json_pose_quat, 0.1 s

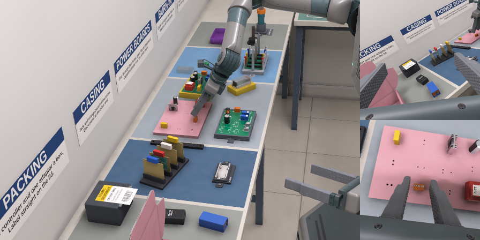R 702 -101 825, 52 -9 -85, -18 -98 0, 37. L 380 593 1038, 82 -57 -7, -57 -77 -28, 128. Base. Camera 549 1652 1871, 11 -84 -53, -99 -8 -7
{"right": {"position": [0.702, -0.101, 0.825], "rotation": [0.024, 0.957, -0.089, 0.274], "gripper": 0.037}, "left": {"position": [0.380, 0.593, 1.038], "rotation": [0.109, 0.659, -0.318, 0.673], "gripper": 0.128}, "base": [0.000, 0.000, 0.000]}

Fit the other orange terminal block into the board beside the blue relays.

{"right": {"position": [0.702, -0.101, 0.821]}, "left": {"position": [0.381, 0.593, 1.038], "rotation": [0.108, 0.658, -0.318, 0.673]}}
